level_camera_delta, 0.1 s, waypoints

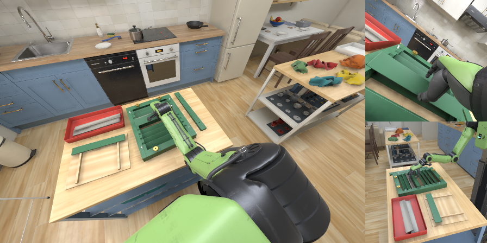R -180 610 545, -12 97 21, -46 -25 85, 32, tips 15 14 124, 14 79 126, 7 43 75, -10 40 66. Base. Head -35 52. Camera 675, 0 79 62, 100 0 0

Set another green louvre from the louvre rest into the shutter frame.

R500488499493501496501t500500500i500499500m500500500r500500500 B500500500 E500500
